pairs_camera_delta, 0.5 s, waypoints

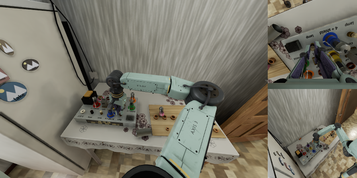R -89 146 576, 0 79 62, -92 -24 31, 12. Base. Head 20 38. Camera 565, 0 -79 -62

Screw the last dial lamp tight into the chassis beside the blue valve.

position x=+0 y=+2 z=+3 rotation rx=+0.1 ry=+13.2 rz=+10.3 grip=-4 | base forward=+0 left=+0 turn_left=+0.0
